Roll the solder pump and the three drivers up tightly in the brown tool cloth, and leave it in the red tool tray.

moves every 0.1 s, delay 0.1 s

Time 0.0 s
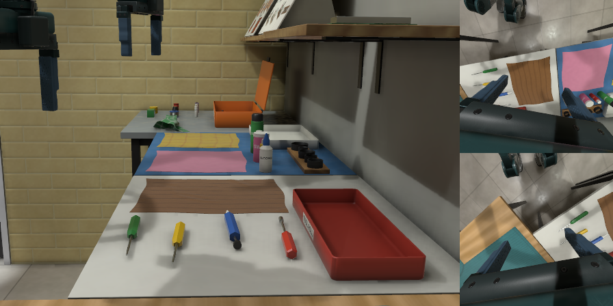C513 R433523412500600500535500594110e379481361 L455506518499600499535501594110e394459562

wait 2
L500501503
L499502506499499500500
L498503510
L497505513498499500500e492506509
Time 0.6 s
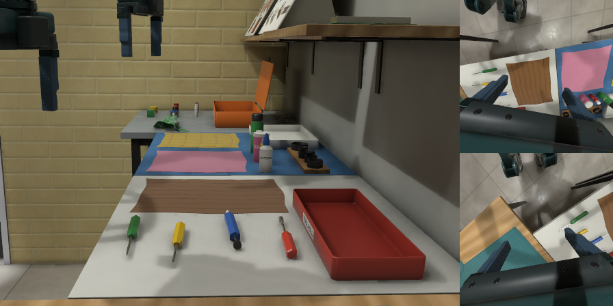C513 R433523412500600500535500594110e379481361 L455507521499600499535501594110e393461564

L495507515497498500500e490507511
L494509517496498501500e489512514
L493512518496499501500e490516515
L493516517495499501500e489519516
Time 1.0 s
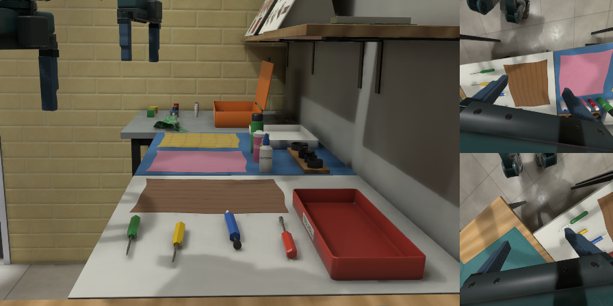C513 R433523412500600500535500594110e379481361 L452511528499600493532507594110e389466570

L492519515494500501500e490522516
L491522512493501502500e491526516
L491525507493502502500e493529514
L491527500492504502500e495532512
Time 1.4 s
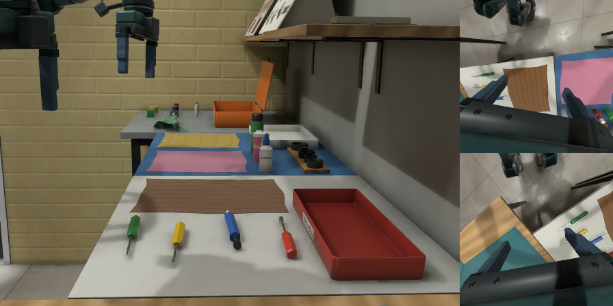C513 R433523412500600500535500594110e379480361 L449518533497599484532516593110e385474576

L491529492491507503500e500535509
L491530485491509503500e504538506
L491531477491510502500e507539503
L492528468491513501500e510539498
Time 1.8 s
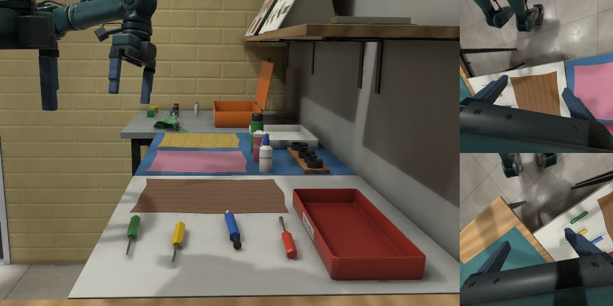C513 R433524412500600500535500594110e379481361 L445533528490595470543531585110e385493580

L493524460491516500500e517537494
L493521455491518500500e521535489
L492517449492519499500e524529485
L490512445494521497500e528526480
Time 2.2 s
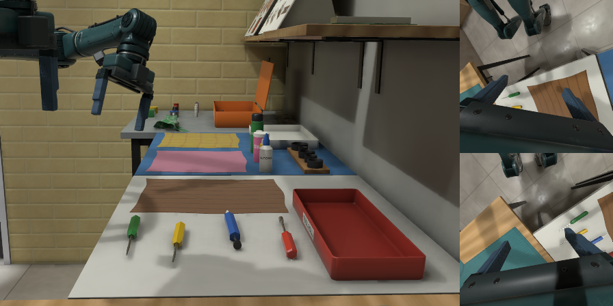C513 R433524412500600500535500594110e379481361 L442543509481591462563541566110e394508575

L488507444495523495500e531519476
L486503445496524495500e532514473
L484500447497524494500e532506471
L483497450498525492500e531499470
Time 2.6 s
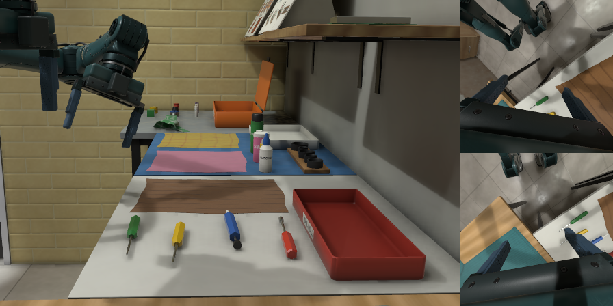C513 R433523412500600500535500594110e379480361 L436545484475590465585538537110e408515563

L482496454500524491500e530495468
L481496459502523491500e528491468
L481496465503523490500e525486469
L482495471504522490500e522482470
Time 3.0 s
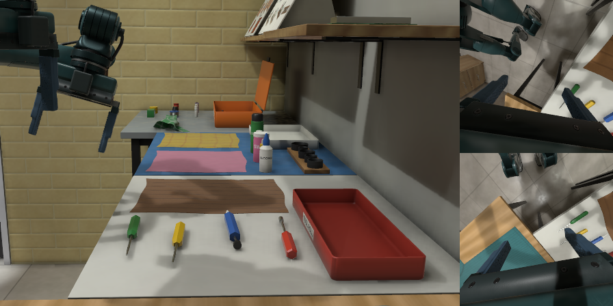C513 R433524412500600500535500594110e379481361 L428543466477594476597525504110e421511549

L484496476505520490500e519481470
L486497480505518490500e515479474
L487498485505516490500e512478475
L490499489505514491500e510480478
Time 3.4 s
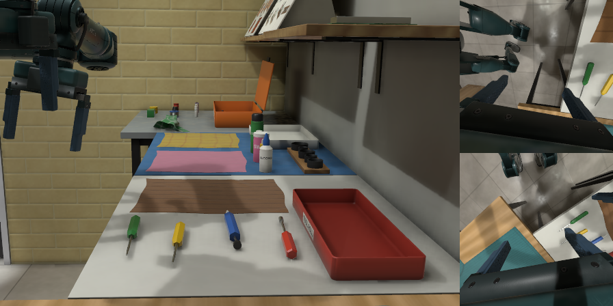C513 R433523412500600500535500594110e379480361 L421542457487598489597510478110e428501537

L492499492505512492500e507482480
Re500499500 L494498494505511493500e505481483
L496500496504509494500e503484486
L497500497504506495500e502488489
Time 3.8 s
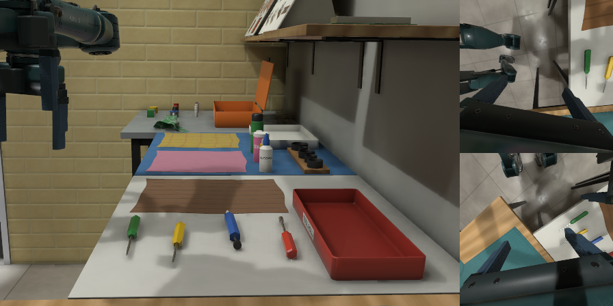C513 R433524412500600500535500594110e379481361 L418542454496600497593502462110e430494530

L498499498502504496500
L499500500501503498500
L500500500
hold
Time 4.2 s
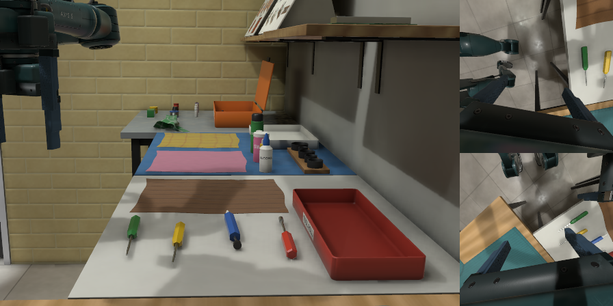C513 R433523412500600500535500594110e379481361 L418541454500600500591500458110e431492527

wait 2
B502501502
B509505509
B520512520
B531518532
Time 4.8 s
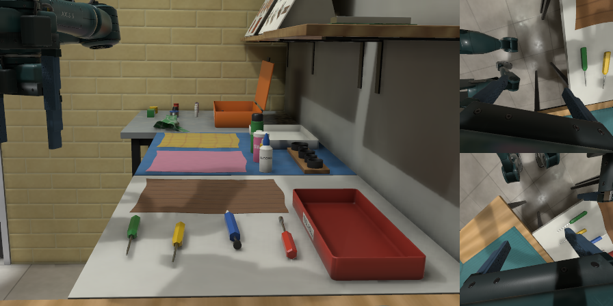C513 R436523414501600500534499594110e387481364 L420541455500600500592500460110e433492531

B540524542
B547529549
B551532553
B554533556
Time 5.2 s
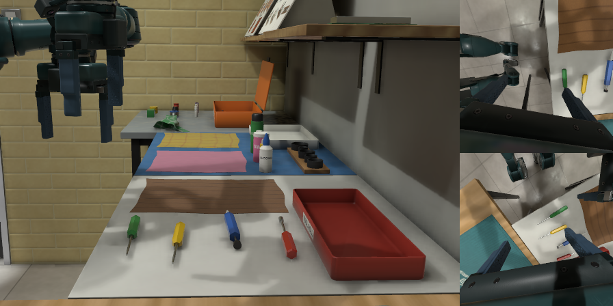C513 R462523434500600500521500598110e422481379 L441541473500600500596500472110e444492551

B554533556
B551532554
B546529550
B540525543
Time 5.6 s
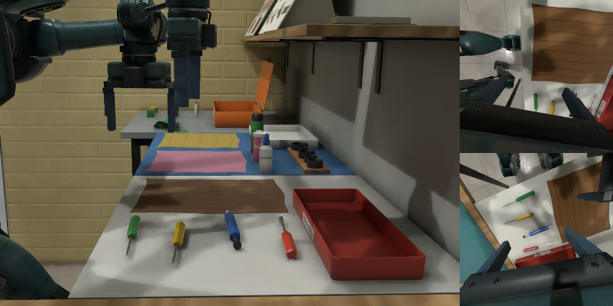C513 R488524460500600500506500600110e451481396 L461541495500600500599500487110e452492570

B532520534
B522513523
B512506512
hold
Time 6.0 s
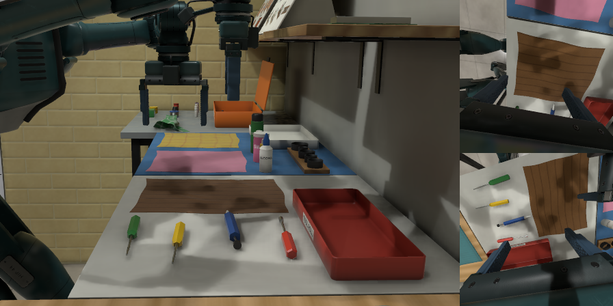C513 R504524483500600500495500600110e475481415 L474542514500600499600500498110e456492587

hold
hold
hold
hold
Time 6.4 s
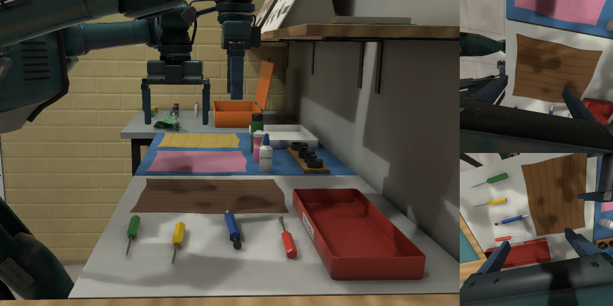C513 R504523482500600500495500600110e475481414 L474541514500600500600500498110e456492587

hold
R500502498500502500460
R500511485500513500460
R500523470500525500460 L500501497500500500460
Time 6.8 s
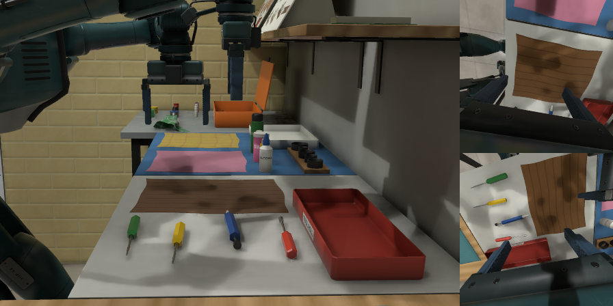C513 R504525480500600500503500600099e475482412 L474541514500600500600500498110e456492587

R499531459500534500460 L502507482500500500460
R499535454500540500460 L505515466500500500460
R500537452500542500460 L507520455500499500460
R499537452500542500460 L507522449500499500460
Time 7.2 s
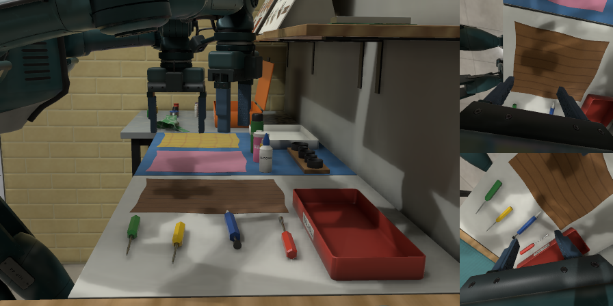C513 R504540461500600500557500582063e471489393 L476547501500600500600500499078e464495575

R499536452500542500465 L507522447500499500460e522509447
R500536452500542500500 L507522446e517507448
R505537454500541500500e481514471 L507523446
R512536456500539501500 L508523446500499499500
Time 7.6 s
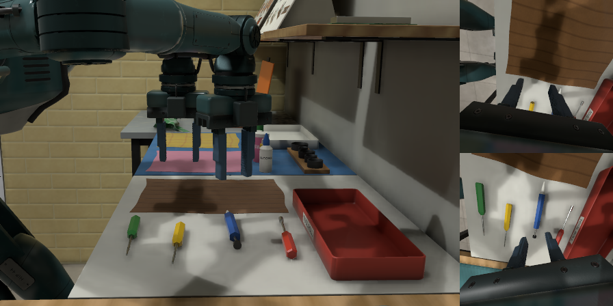C513 R504557440500600500594500533028e462496378 L478557478499600500600501500042e471499552

R529529466500530500500 L508522446
R542525477500521500500 L507522448499499499500
R544516490500511500500 L507518456
R536508498 L505513467
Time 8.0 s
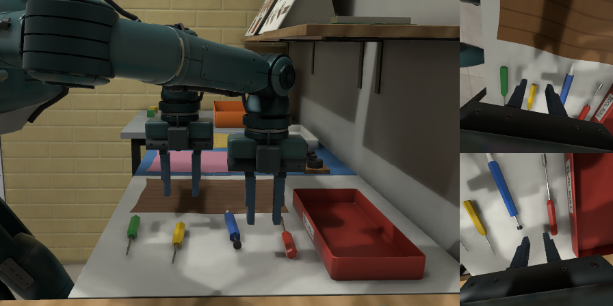C513 R519567429499600500600501499028e464501380 L481566456499600500600501501038e472504530

R522502502 L503507481
R510500502 L502503492
hold
hold
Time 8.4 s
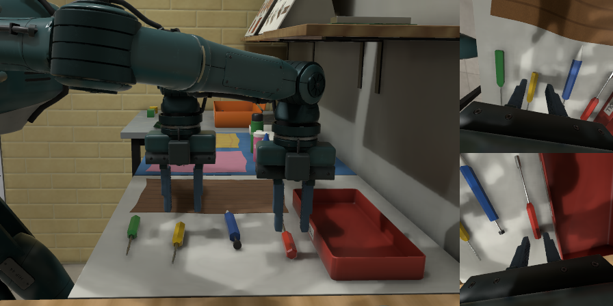C513 R525568429500600500600500500028e467502384 L482568451500600500600500501038e471506525

R500499501
hold
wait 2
L498508499500499500500
L497516498
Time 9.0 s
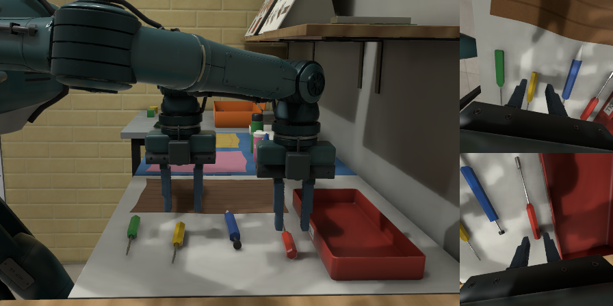C513 R525568429500600500600500500028e467502384 L482569451500600500600500502038e471506525

L497519498500499500500
L498517499
L499512500
L500508500
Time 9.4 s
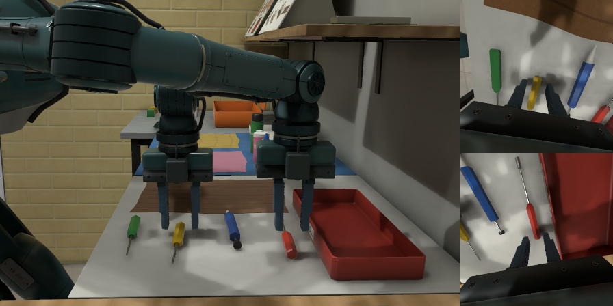C513 R525568429500600500600500500028e467502384 L481576450500600500600500503038e470510524

L501506500
L500506500
L500506500
L500507500
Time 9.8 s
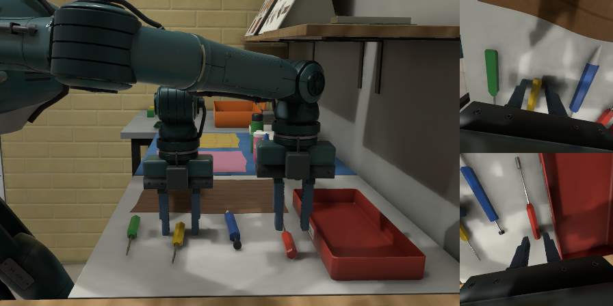C513 R525568429500600500600500500028e467501384 L481578450500600500600500503038e470512524

hold
hold
L500504500
L500501500
hold
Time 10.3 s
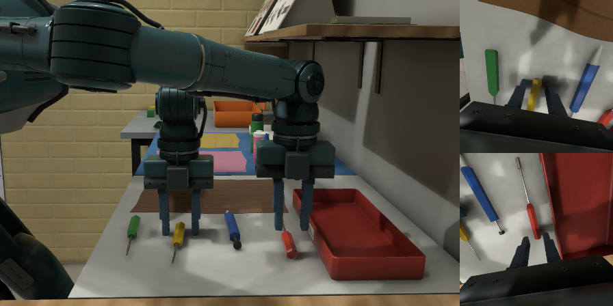C513 R525568429500600500600500500028e467502384 L481578450499600500600501503038e470512524

L500501500500500499470
hold
hold
hold
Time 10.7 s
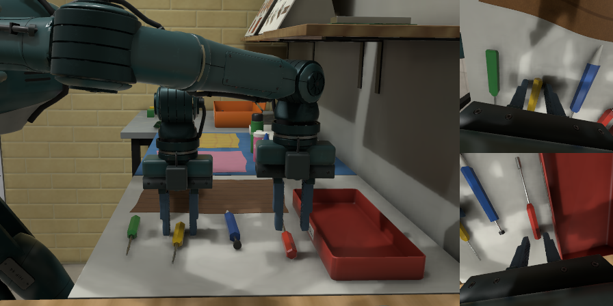C513 R525568429500600500600500500028e467502384 L481578450500600500600500503024e470512524

hold
hold
L501499500
L501484501e502487501
L501467503
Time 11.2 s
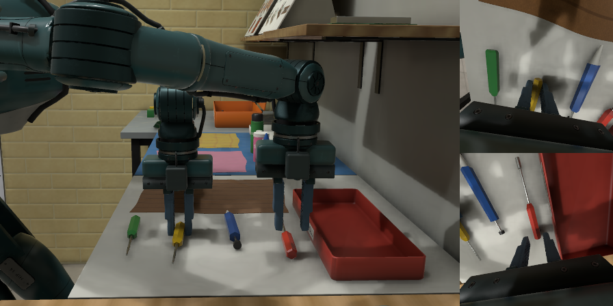C513 R525568429500600500600500500028e467502384 L481578450500600500600500503017e470512524

L503466517
L506475533
L510488549
L511498558
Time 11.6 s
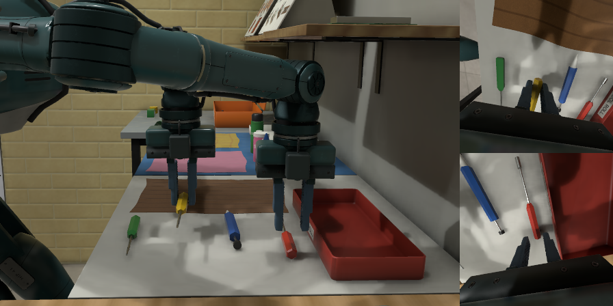C513 R525568429500600500600500500028e467501384 L483564460501600499600499503017e472504538

L511503562e496498558
L511503562501500501500e492496555
Re500499500 L512503562e487497555
L512503562e483499553
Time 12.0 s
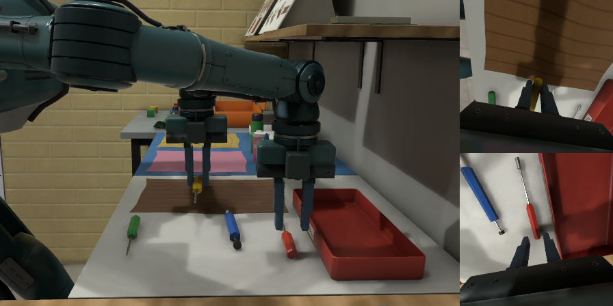C513 R525568429500600500600500500028e467502384 L488565487501600500600499503017e469503563

L512503561e480498549
L511504560
L510502550
L508502538
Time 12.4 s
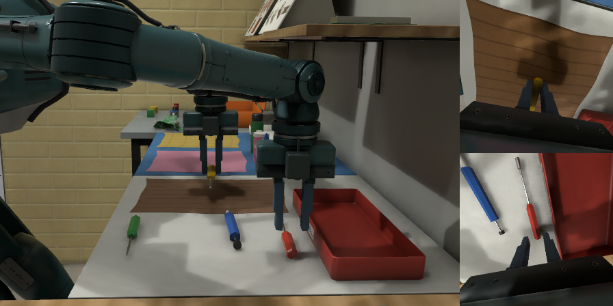C513 R525568429500600500600500500028e467501384 L493567513500600500600500503017e460503582

L505501522
L502500510
hold
hold
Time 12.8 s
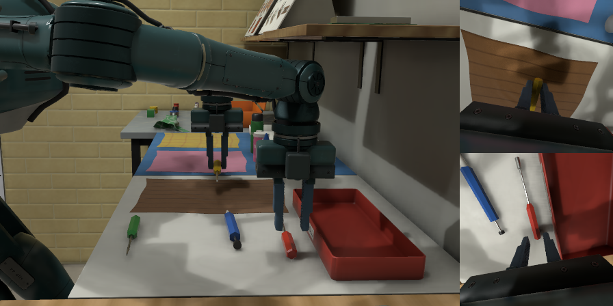C513 R525568429500600500600500500028e467501384 L495567522500600500600500503017e457503586

hold
L500509500
L499518500
L499521500
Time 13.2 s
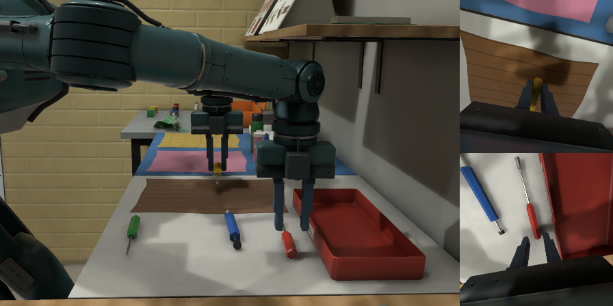C513 R525568429500600500600500500028e467501384 L495571522500600500600500503017e457505586

L499519500
L500514500
L500509500
L500504500
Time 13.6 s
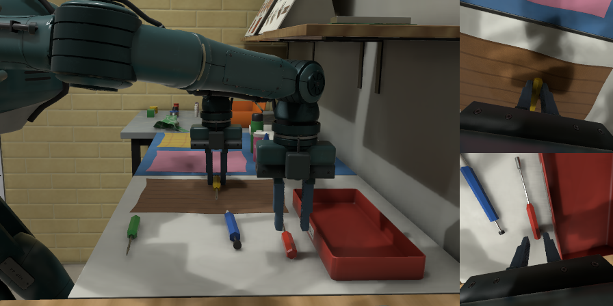C513 R525568429500600500600500500028e467501384 L495577522500600500600500503017e457508585

L500501500500500500510
L500500500500500500506
hold
hold
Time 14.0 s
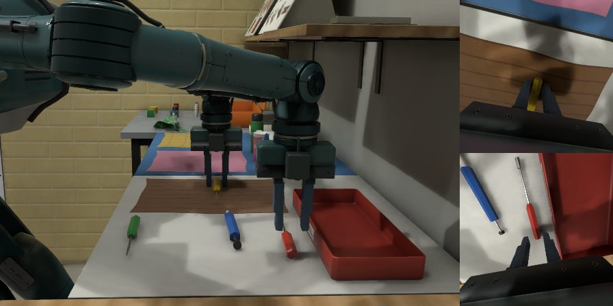C513 R525568429500600500600500500028e467501384 L495577522500600500600500503023e457508585

L500497500
L500482500
L498467497500500500515e500482502
L490469482500499500500e506484493
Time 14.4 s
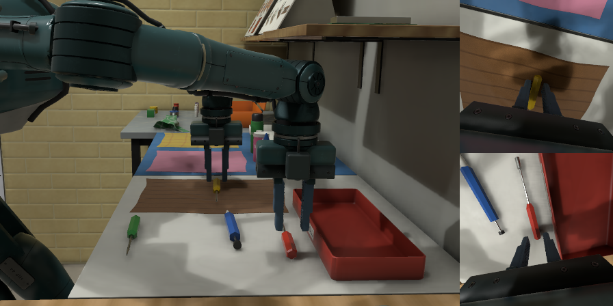C513 R525568429500600500600500500028e467501384 L494570521500600500600500503024e457504586

L482481466e513490482
L475493454500499501500
L472499448500498501500
L471502445500498500500
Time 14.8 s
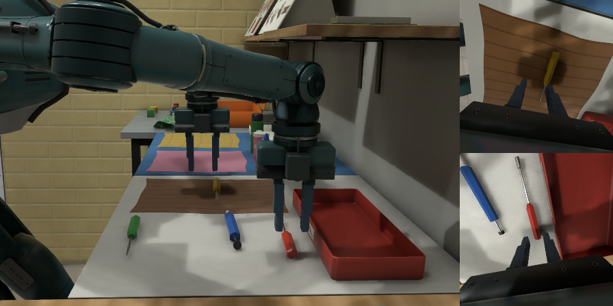C513 R525568429500600500600500500028e467501384 L485565503500600500600500505038e464502575

L471503445499498500500
L471503446499498500500e515503454
L472503446e513500449
L471503446500499500500
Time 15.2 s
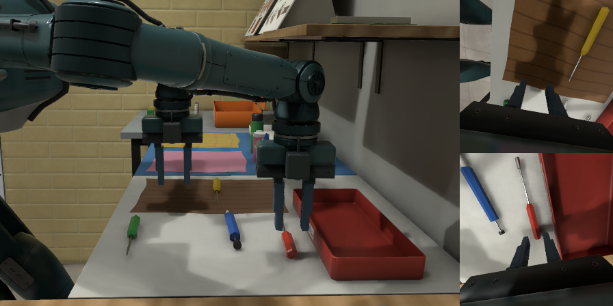C513 R525568429500600500600500500028e467501384 L472566479500600500600500507038e471504554

L472502447500498500500
L477500456
L482501467499499500500
L490501481
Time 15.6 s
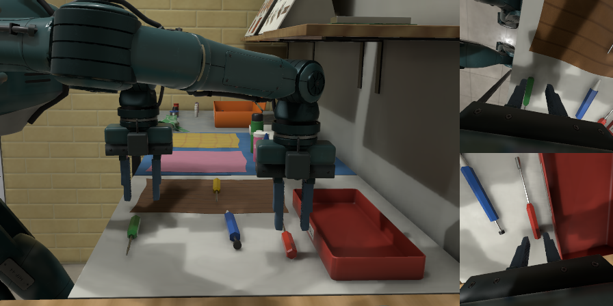C513 R525568429500600500600500500028e467501384 L462567460500600500600500510038e472506534

L496501492
hold
L500500499
hold
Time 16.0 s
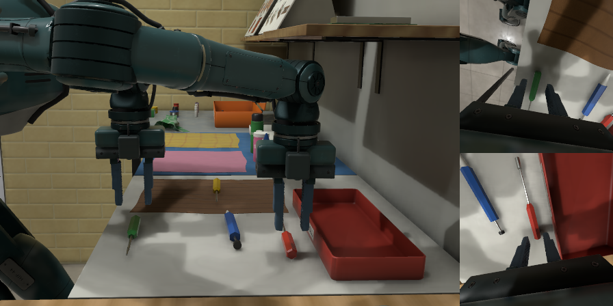C513 R525568429500600500600500500028e467502384 L461567458500600500600500510038e472506532

L500500500
R500501500 L500502501
R501507499 L501510501
R502514498500499500500 L501518502
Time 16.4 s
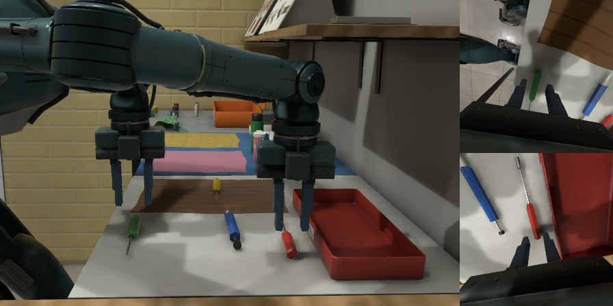C513 R526569429500600500600500500028e467502384 L461569458500600500600500510038e472507532

R501517498 L501521501500499500500e499507501
R501515499 L500520501
R500511500 L500515500
R500508501 L500510500
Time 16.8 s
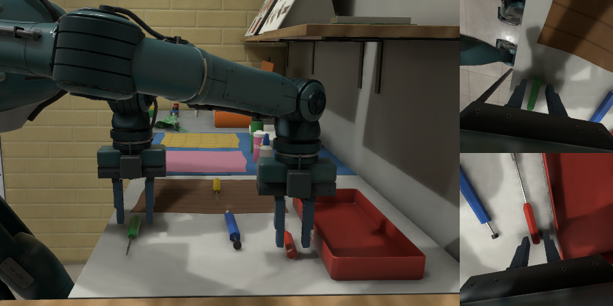C513 R526575428500600500600500501028e467504385 L461577458500600500599500511038e471510531

R500505501 L500505500
R500506500
R500506499
R500506500
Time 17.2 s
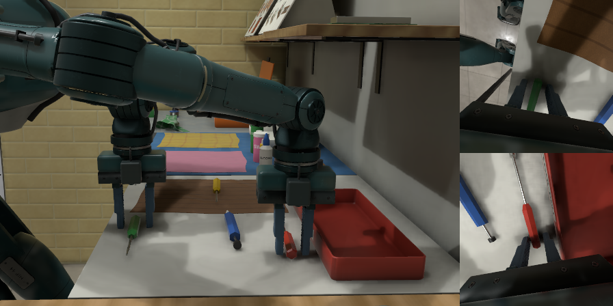C513 R526578428500600500600500501028e467506385 L461578458500600500599500511038e471511531

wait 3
L500501500
hold
R500501500 L500502500500500500470
hold
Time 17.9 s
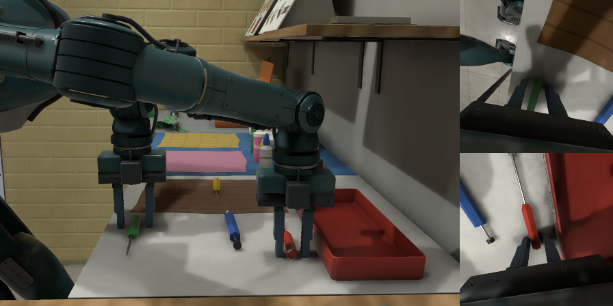C513 R526578428500600500600500501028e467506385 L461578458500600500599500511037e471511531

L502502500500500499500
hold
hold
hold
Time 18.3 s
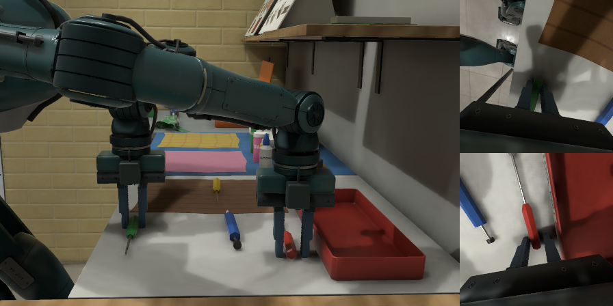C513 R526578428500600500600500501028e467506385 L460578458499600500599501511017e471511531

R500502500500499500480
hold
R501502500500500500500
hold
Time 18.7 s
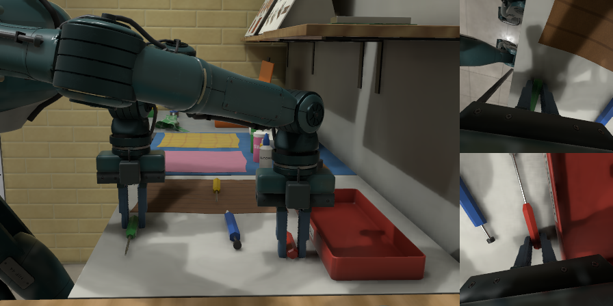C513 R526578428500600500600500501018e467506385 L460578458499600500599501510017e471511531

L503499501
L503485501
R501499500 L502469502
R501485500 L507465513
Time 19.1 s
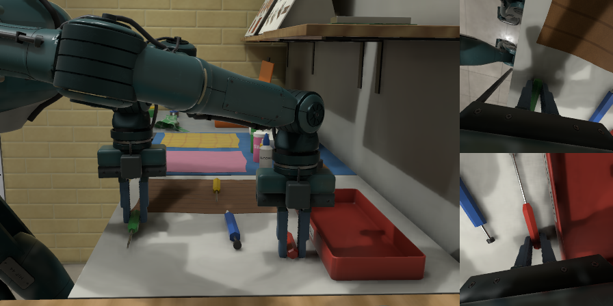C513 R526578428500600500600500501017e467506385 L461571458500600500599500511017e472508532

R498470501 L515472526
R487467506 L522484540500501500500
R476474512 L527493549501502500500
R468488525 L530497552501502500500
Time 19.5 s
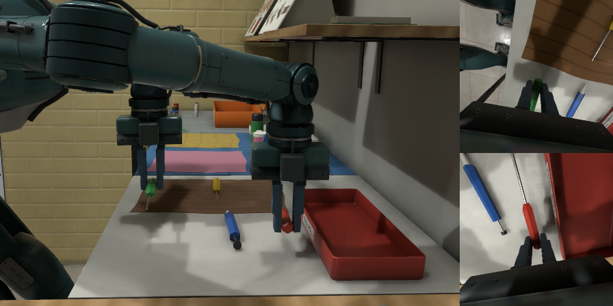C513 R521566431501600500600499501017e465500382 L470563474500600500600500509017e472503549

R466499537500499501500 L531498552500502500500e490493549
R472503548e511498517 L531499553500502500500
R480502553e517497529 L530498553
R483501556e519498535 L530498553501501500500
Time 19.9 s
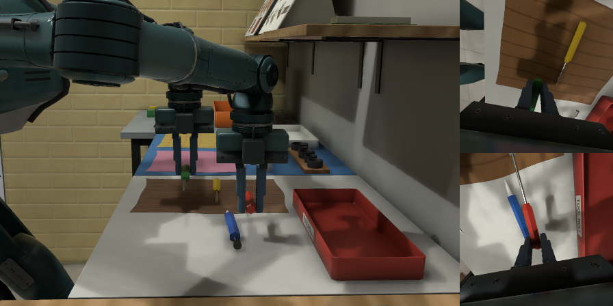C513 R509566450500600500600500502017e469499388 L484562497500600499600500506017e466500570

R483503556 L530500553501502500500
R484502556 L531498553
R485502554500499500500 L530498551500501500500
R487502545 L525498543500501500500
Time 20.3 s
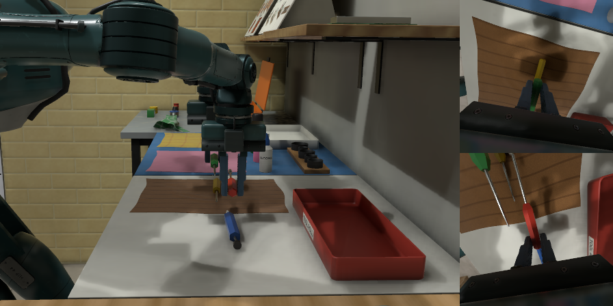C513 R502567475500600499600500503017e476500406 L497562520500600500600500504017e458500585

R491501534 L519499533501501500500
R495500520 L511499519
R498500508 L504500507
R500500502 L501500501
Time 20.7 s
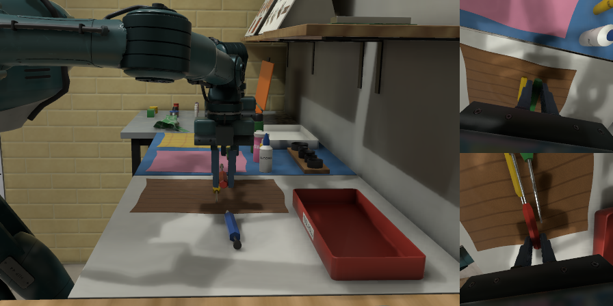C513 R499567485500600499600500503017e478501414 L502561530500600500600500503017e455500588

hold
L500500500
hold
R500501500 L500501500
R502509500 L500509499
R504517501 L500518498
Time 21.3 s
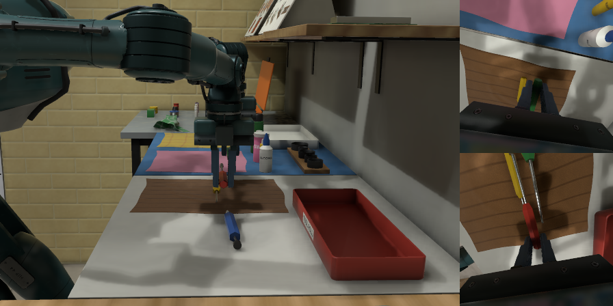C513 R500568485500600500600500503017e478502415 L502562530500600500600500503017e456501588

R503521501 L501524498
R501519501 L501525499
R500514500 L500522499
R500509500 L500518499
